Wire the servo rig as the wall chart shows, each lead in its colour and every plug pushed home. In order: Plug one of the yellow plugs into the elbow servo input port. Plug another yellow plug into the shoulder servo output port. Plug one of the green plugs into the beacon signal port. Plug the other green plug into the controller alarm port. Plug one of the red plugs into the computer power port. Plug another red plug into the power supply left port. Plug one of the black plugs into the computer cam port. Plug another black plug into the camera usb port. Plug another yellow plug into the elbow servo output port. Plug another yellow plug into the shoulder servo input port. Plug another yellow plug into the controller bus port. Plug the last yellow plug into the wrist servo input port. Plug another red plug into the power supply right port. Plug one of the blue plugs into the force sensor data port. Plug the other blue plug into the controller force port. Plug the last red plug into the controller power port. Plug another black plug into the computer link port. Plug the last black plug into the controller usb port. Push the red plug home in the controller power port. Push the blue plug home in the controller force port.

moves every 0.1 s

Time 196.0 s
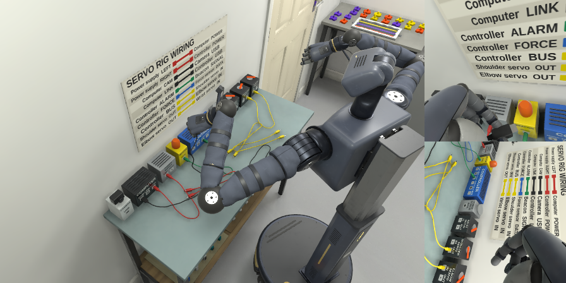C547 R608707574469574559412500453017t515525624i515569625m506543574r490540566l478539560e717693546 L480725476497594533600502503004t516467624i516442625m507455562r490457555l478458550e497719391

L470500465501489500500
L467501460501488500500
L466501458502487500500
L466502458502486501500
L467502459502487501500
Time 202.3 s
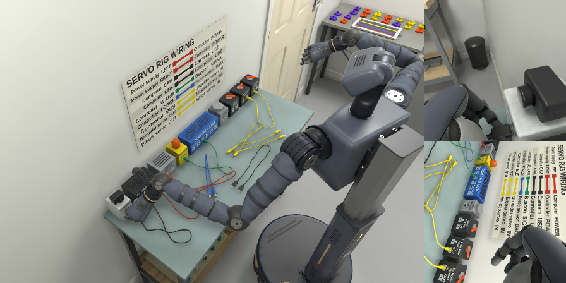C547 R608708575469574559412500453017t515525624i515569625m506543574r490540566l478539560e717693546 L414783416461588526548496588004t515467624i516441626m507455562r490457555l478458550e520757397

L497499503
L495500504500498500500
R500500500 L495500505500495500500
L495500505500492500500
L493500505500500501500
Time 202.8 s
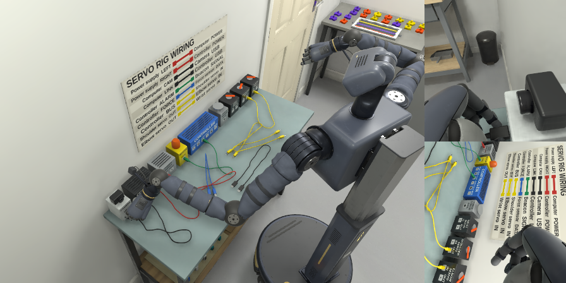C547 R608707574469574559412500453017t515525624i515569625m506543574r490540566l478539560e717693546 L414783416460589522538495592003t512466623i516441626m507455562r490457555l478458550e517757401

L493500505500508501500
R499500501 L494500506500501501500t514472488
L495500507501492501500
L494500506501498500500t507472488i506531484
L494500505501508501500
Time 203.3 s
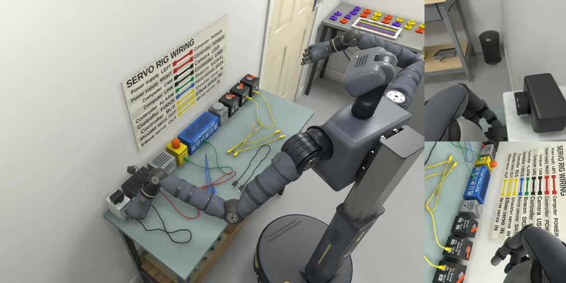C547 R608707574469574559412500453017t515525624i515569625m506543574r490540566l478539560e717693546 L413783416460589522538495592003t510465623i516440626m507455562r490457555l478458550e516756402

L497500502500509502500
L501501500500506501500
L503501499499505501500
R499501501 L504500498498506501500
L503500499499504501500
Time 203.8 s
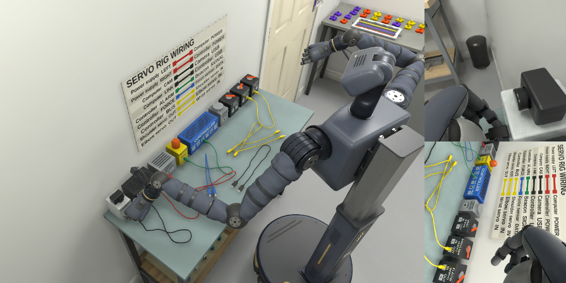C547 R608708575469574559412500453017t515525624i515569625m506543574r490540566l478539560e717693546 L413783416461589525549497587003t512465623i516440626m507455562r490457555l478458550e519757398

R500500500 L503500499
L503500499
Le500499496
R501500500
hold
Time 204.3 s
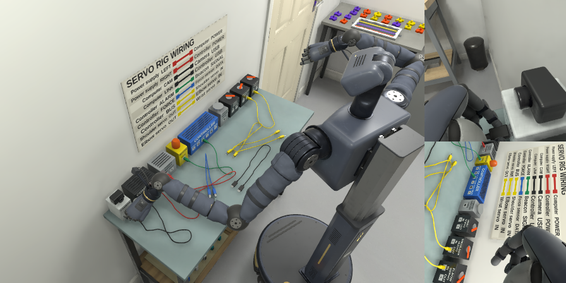C547 R607708575469574559412500453017t515525624i515569625m506543574r490540566l478539560e717693546 L413783416461588526550497587003t513466623i517441626m507455562r490457555l478458550e519757397

Lt504479492i504524490
L502500499t501493498i501509497
L501500499t500501500i501499500
R502500500 L501500500t500502500i501498500
L502499500t500502500i500496500
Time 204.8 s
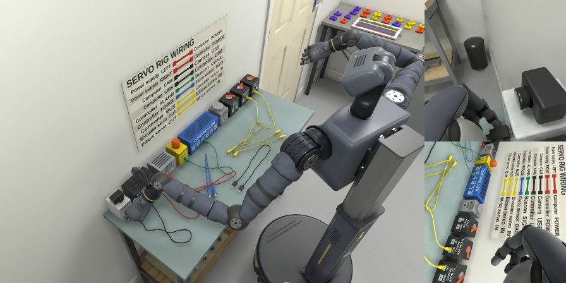C547 R608708575469574559412500453017t515525624i515569625m506543574r490540566l478539560e717693546 L413783416461588526550497587007t513469624i516439626m507455562r490457555l478458550e519757397

L508489499t500503500i500496500
L515479498t501504500i499495500m500501505r500502504l500502504
L522477505499503498500t502503500m500501506l501503504
L525479512498508496500i499498499m499500506r500502507l500501504
L524483515497514493500i499500499m499500503l500500502e502495487
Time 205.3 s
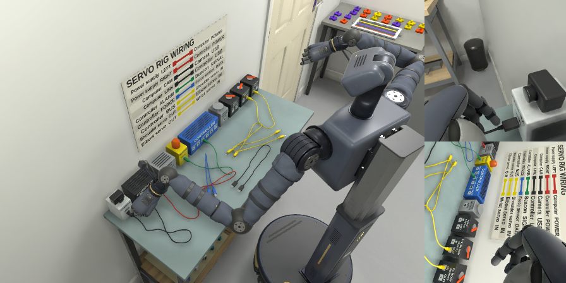C547 R608708575469574559412500453017t515525624i515569625m506543574r490540566l478539560e717693546 L423773418464590526555497584013t514472624i515433626m507456568r490459560l478460554e522758393

L522486516496520490500m500500502r500500503l500500502
L521486517495525489500m500500502r500500502
R500499499 L522486519495527489500m500500502r500500502l501500502
L524485519494528489500m500500502r500500502
L524486520494529490500m500500502r500500502l500500502
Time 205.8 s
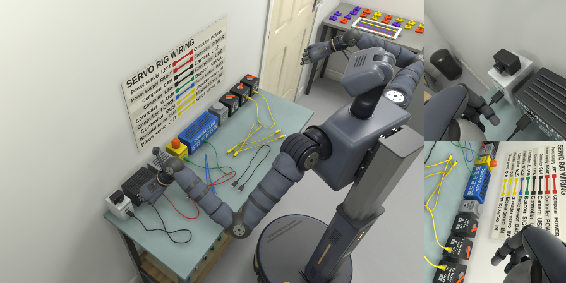C547 R608708575469574559412500453017t515525624i515569625m506543574r490540566l478539560e717693546 L436766428495596526585490552013t514472624i515433625m506456571r490459564l479460557e520752386

L524488520495529491500m500500502l500500502e493486491
L525490521496529492500m500500502r500501501e493487492
L526492521496530492500m500500502
L527494521497530493500l501501501
L527495522497530494500
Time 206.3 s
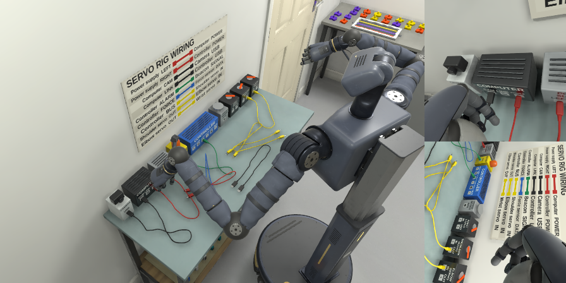C547 R608708575469574559412500453017t515525624i515569625m506543574r490540566l478539560e717693546 L452761439521597513598479500013t514472624i515433625m507456573r490460566l478460559e517746383

L527497522497531495500m500500501
L527499522498531496500
L528500522499531496500
L528500522500531497500
L528500523500531498500
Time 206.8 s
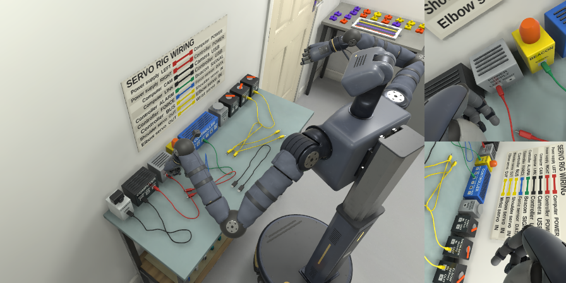C547 R608708575469574559412500453017t515525624i515569625m506543574r490540566l478539560e717693546 L468760450529595492579471447013t514472624i515433625m507456574r490460566l479461560e514743383

L529500522500531498500
L529499522501532498500
L529499522502532499500
L529500521503531499500
L530500521504531500500
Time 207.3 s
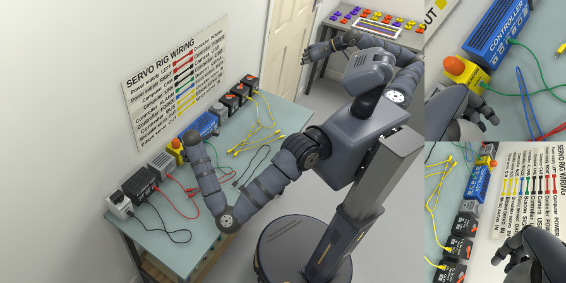C547 R608708575469574559412500453017t515525624i515569625m506543574r490540566l478539560e717693546 L483760462522595477534471410013t514472624i515433625m507456574r490460566l479461560e510740385

L530500521504531500500
L530500521504531500500
L529500521505531500500
L529499520507531500500
L530499520507531500500
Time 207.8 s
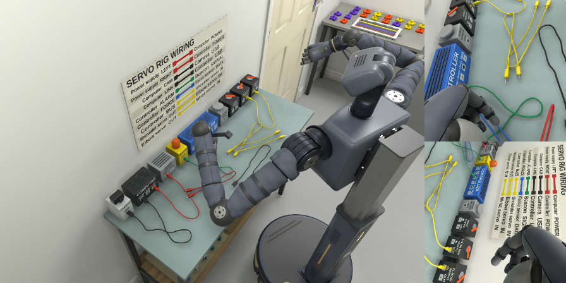C547 R608708575469574559412500453017t515525624i515569625m506543574r490540566l478539560e717693546 L499760473506597477476479405013t514472624i515433625m507456574r490460566l479461560e506739392

L530500520508531501500
L529500519509531501500
L530500519509530500500
L529500519509530500500
L529500519509530499500
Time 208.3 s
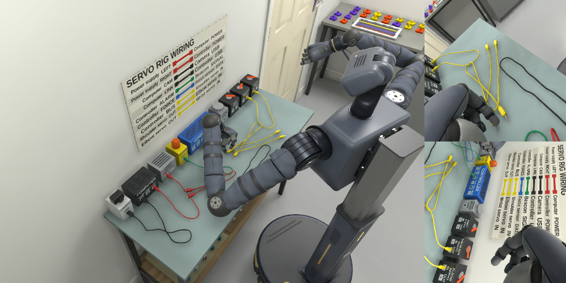C547 R608708575469574559412500453017t515525624i515569625m506543574r490540566l478539560e717693546 L516760484495600493426491433013t514472624i515433625m507456574r490460566l479461560e504743403

L529499519510530499500e503514529
L528500518511530499500e506515528
L528501518512529498500e502507524
L527503518512529498500e498501521
L527505518512528498500
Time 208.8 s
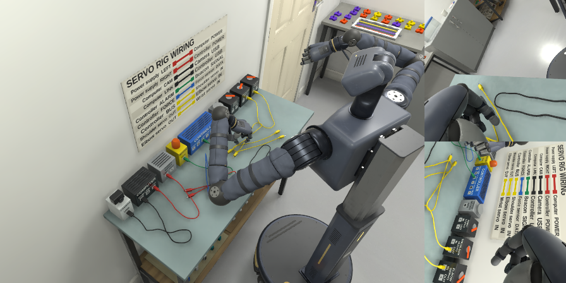C547 R608708575469574559412500453017t515525624i515569625m506543574r490540566l478539560e717693546 L531761496499599516401502484013t514472624i515433625m507456574r490460566l479461560e504748418

L526507518513528497500
L526509518513528496500
L526511518513528496500e504503521
R500500500 L523512516512525496500e502500519
L513508510508515497500
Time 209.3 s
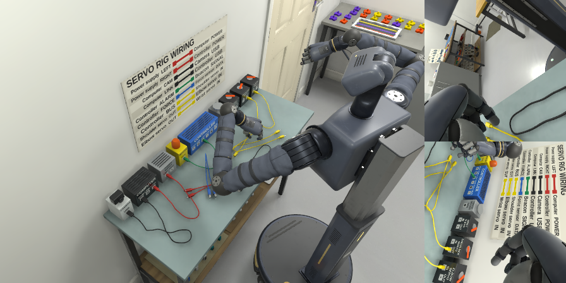C547 R608708575469574559412500453017t515525624i515569625m506543574r490540566l478539560e717693546 L546766506519592535407506536013t514472624i515433625m507456574r490460566l479461560e507751431

hold
hold
L500500499500500500500
L501501501501502500500
L510507508506511497500
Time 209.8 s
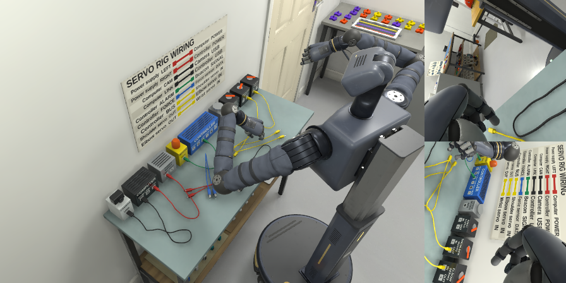C547 R608708575469574559412500453017t515525624i515569625m506543574r490540566l478539560e717693546 L548767507522590536409506542013t514472624i515433625m507456574r490460566l479461560e508752432

L519514514511521495500e507504518
L522517517513525494500e505501522
L521516517513524493500e509503523
L519514514511520493500e511504521
L517512512509516494500e507500518
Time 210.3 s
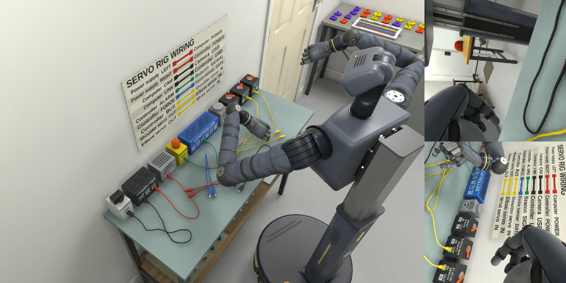C547 R608708575469574559412500453017t515525624i515569625m506543574r490540566l478539560e717693546 L560774516549577540435502576013t514472624i515433625m507456574r490460566l479461560e513754443

L519513515505509497500e505498518
L522514516e508501517
L514509510
L505503503
hold
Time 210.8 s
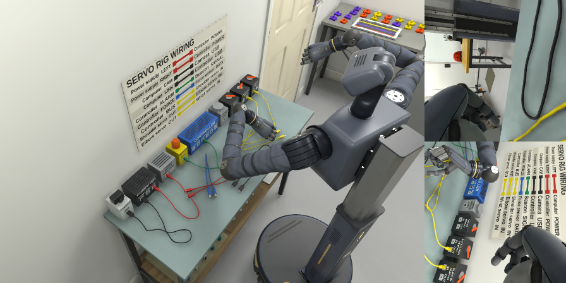C547 R608708575469574559412500453017t515525624i515569625m506543574r490540566l478539560e717693546 L568780522554575539441500581013t514472624i515433625m507456574r490460566l479461560e516754450

hold
hold
hold
B500500495
B500500481
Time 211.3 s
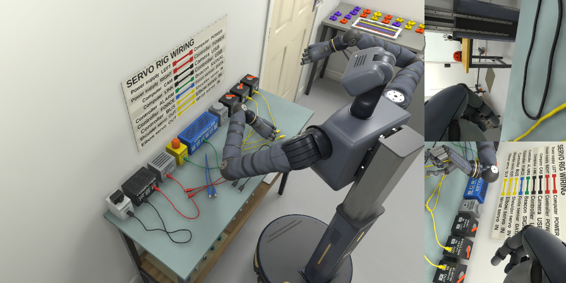C547 R608708575469574559411500454017t515525624i515569625m506543574r490540566l478539560e718693546 L568780522554574539441500581013t514472624i515433625m507456574r490460566l479461560e516754450

B500500463
R503500500 L502499501500501500500 B500500450
B500500446
L501500500 B500500451
B500500465
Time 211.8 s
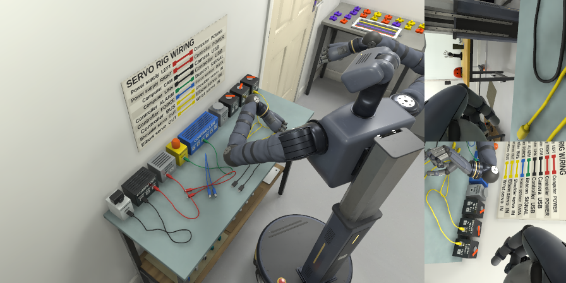C547 R633708576480574564405500470017t515525624i515569625m506543574r490540566l478539560e735693528 L584779531560574529457500590013t514472624i515433625m507456574r490460566l479461560e520754470

B500500484
R496500500 L497500499
hold
hold
hold
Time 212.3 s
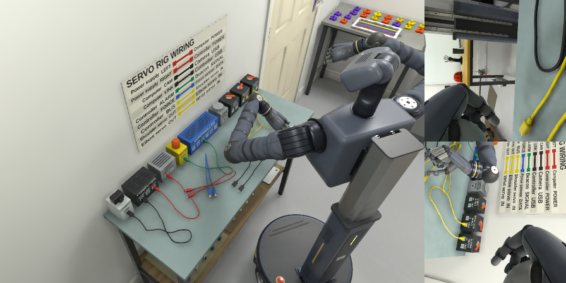C547 R636708576482574564404500472017t515525624i515569625m506543574r490540566l478539560e737693525 L586779532561574527459500591013t514472624i515433625m507456574r490460566l479461560e521754472

hold
hold
hold
L496510499
L494520498500499500500
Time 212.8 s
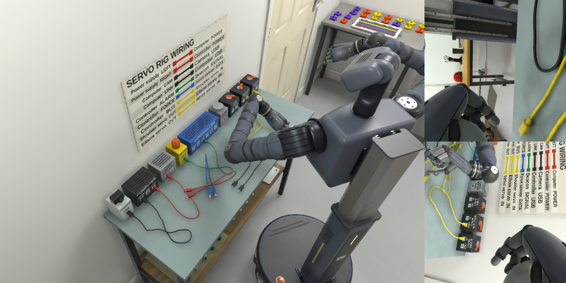C547 R636708576481574564404500472017t515525624i515569625m506543574r490540566l478539560e737693526 L585781532561574527459500591013t514472624i515433625m507456574r490460566l479461560e521754472

L495521498
L497517498
L498512499
L499509500
L500505500
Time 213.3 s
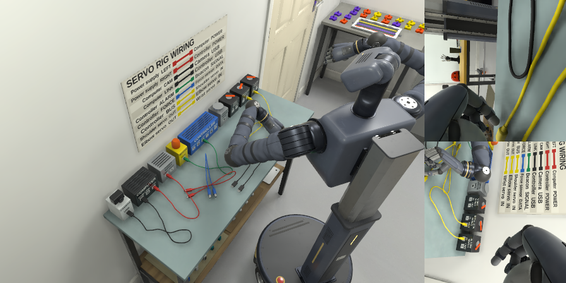C547 R636708576481574564404500472017t515525624i515569625m506543574r490540566l478539560e737693526 L584790531561574528458500591013t514472624i515433625m507456574r490460566l479461560e521756469

hold
Lt501500500
Lt501495499i501506499m500500499r500499498l500500499
Lt501492498i501509498m500500497r500500497l500500497
Lt502488497i502512497l501500497
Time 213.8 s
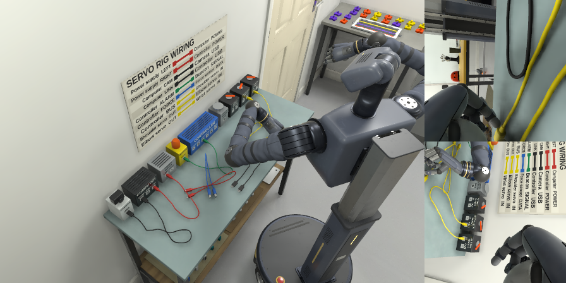C547 R636708576481574564404500472017t515525624i515569625m506543574r490540566l478539560e737693525 L584790531561574528458500591004t515467623i516440624m507456572r490460564l479461558e521756469

Lt501490497i501510497m500500497r500500497
Lt501492498i501507498m500500497r500500497l501499497
Li501507498m500500497
Lt501492498i502508498m500500497r500500497
Lt501490497i502509497m500500497r500500497l500500498
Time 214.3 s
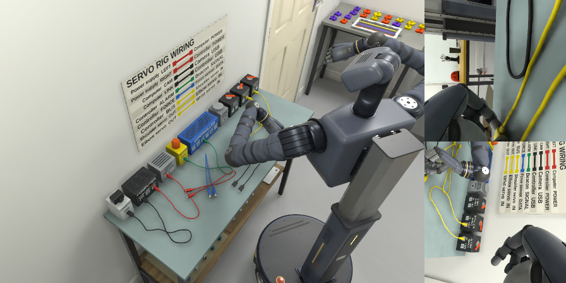C547 R636708576481574564404500472017t515525624i515569625m506543574r490540566l478539560e737693525 L584790531561574528458500591001t515465622i516441624m507456568r490460560l479460554e521756469

Lt501489497i502510497m500500497l500500498
L500500500t501487497i501512496m500500497r500499497l500500498
L500497500t501487496i501513495m500500497l500499498
L500493500t502485495i502515494m500499498
L500486500t502483494i503517493m500499498r499499499
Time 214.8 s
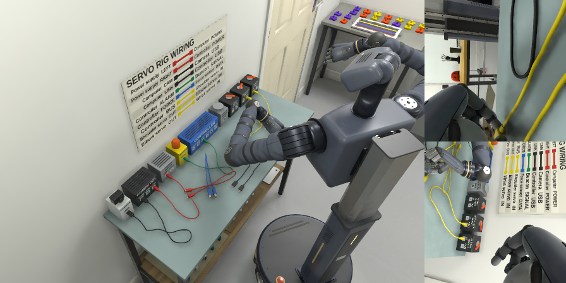C547 R636708576481574564404500472017t515525624i515569625m506543574r490540566l478539560e737693526 L584788531561574528458500591001t515464623i516442624m507456564r490459557l479459551e521756469

L500483500l500499499
L500489500r499498499
L500496500
hold
hold
hold
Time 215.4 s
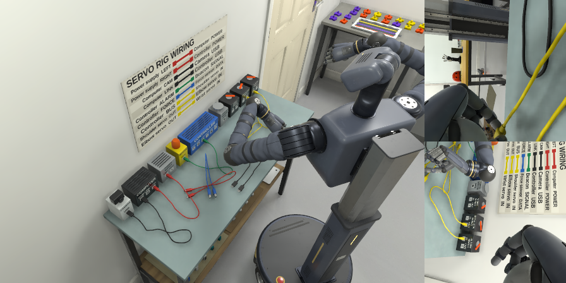C547 R636708576481574564404500472017t515525624i515569625m506543574r490540566l478539560e737693526 L584784531561574528458500591001t515464623i516442624m507455563r490457556l478458551e520755470

L500487500
L498473499501499500500
L490462495502498497500
L482457491502497494500
L476456490504496492500t502481492i503520492
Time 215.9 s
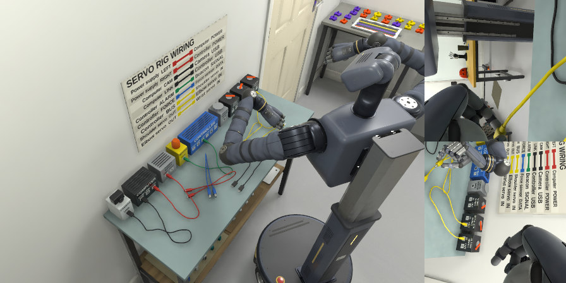C547 R636708576481574564404500472017t515525624i515569625m506543574r490540566l478539560e737693526 L578766529564570532455500589001t515464623i516442624m507455563r490457556l478458551e515752468

L474456489505495491500t503478490i504522490
L474457488504495490500t503475489i505525489
L473457488504495490500i505526488
L473458488505495491500e481487478
L472458488505495492500
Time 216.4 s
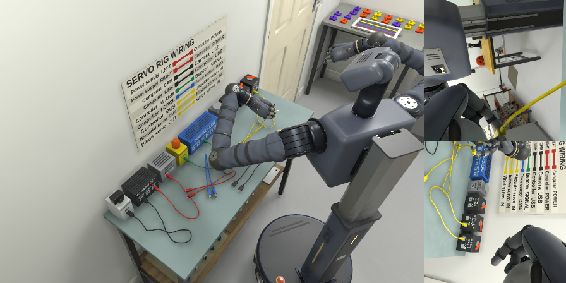C547 R636708576481574564404500472017t515525624i515569625m506543574r490540566l478539560e737693525 L564741523570555545446500584000t515464623i516442624m507455562r490457556l478458551e504746456

L472458488505495492500
L473458488505495492500
L473458488505495493500
L473458489505495493500
L474457489505495493500e489485486
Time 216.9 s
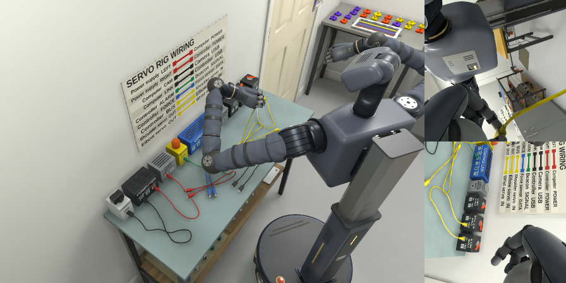C547 R636708576481574564404500472017t515525624i515569625m506543574r490540566l478539560e737693525 L548717517572540557438500578000t515464623i517442624m507455562r490457556l478458551e497739447

L476456489505495494500e489484488
L478455490505495494500e491485492
L480454491505495494500e492485496
L482453492504494495500t504474489e493485499
L484452493504494495500e493483502
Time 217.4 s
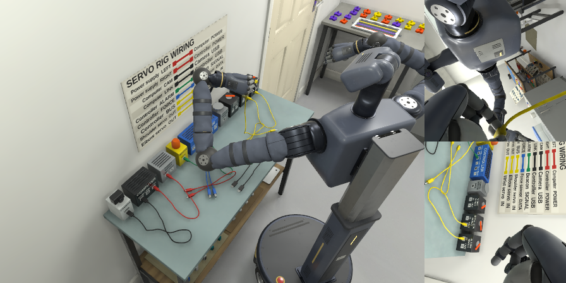C547 R636708576481574564404500472017t515525624i515569625m506543574r490540566l478539560e737693525 L537691512568527568430500571000t515464623i517442624m507455562r490457556l478458551e492730443

L487451494505495495500e493481505
L489451495505495496500e493479507
L491450496504495496500e494478509
L494449497504494496500e495476512
L497448498504494497500e496475514
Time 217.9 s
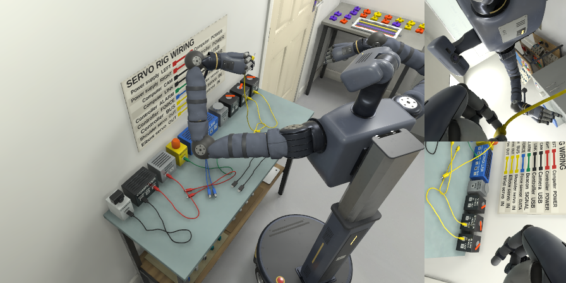C547 R636708576481574564404500472017t515525624i515569625m506543574r490540566l478539560e737693526 L531662510563517576423500564000t515464623i516442624m507455562r490457556l478458551e489717448

L499448498504495497500e497473516
L500448499503495497500e498470516
L501449500503494497500e500469517
L501449500503494498500e502467518
Re499499500 L501451499503495499500e503465515
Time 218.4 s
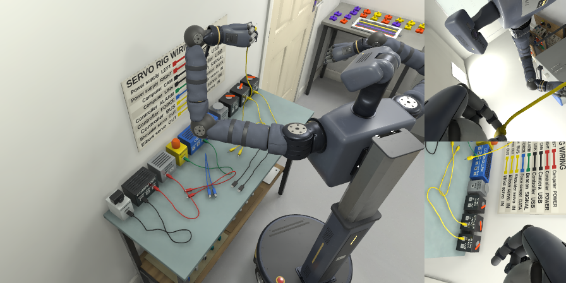C547 R636708576482574564404500472017t515525624i515569625m506543574r490540566l478539560e737693525 L531633510555510583417500556000t515464623i516442624m507455562r490457556l478458551e488700458

L501460499502496499500
L501471499501496499500
L500485500
hold
hold
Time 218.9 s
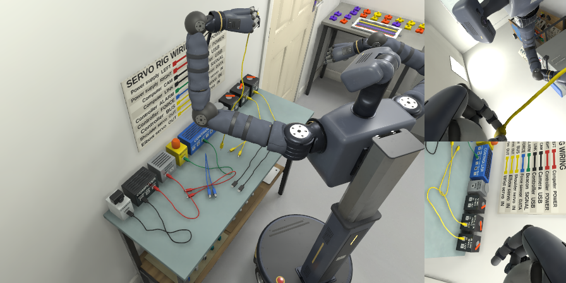C547 R636708576481574564404500472017t515525624i515569625m506543574r490540566l478539560e737693525 L531623510552509585415500552000t515464623i516442624m507455562r490457556l478458551e490690462

L500500499
hold
hold
hold
hold
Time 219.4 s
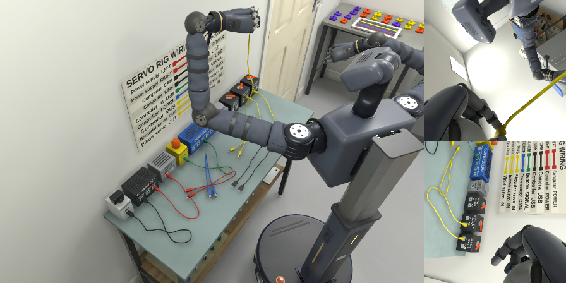C547 R636708576481574564404500472017t515525624i515569625m506543574r490540566l478539560e737693525 L531623509552509585415500552000t515464623i516442624m507455562r490457556l478458551e490690461

Lt505475488
hold
L500500500
hold
hold
